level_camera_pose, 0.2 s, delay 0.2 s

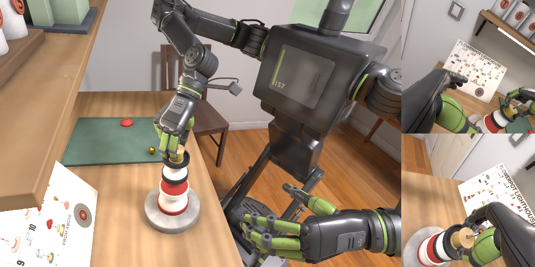R -15 381 435, -2 100 0, -47 -1 -88, 30, tips 15 22 124, 24 67 125, 6 66 125, -10 43 56, -22 42 51. L 160 319 247, -59 37 71, 77 0 64, 96, tips 15 12 123, 21 -106 124, 4 -106 125, -13 -107 122, -28 -104 102. Base. Camera 625, 7 59 80, 99 -12 0
R496595359498600500453499412030t500500500i500500500m500500500r500500500l500500500 L540580312441537571577500564096t500500500i500500500m500500500r500500500l500500500 B500500500

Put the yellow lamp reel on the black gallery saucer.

R496594359498600500453499412040t500494500i500506500m500506500l501499501 L540580312441538571577500564096
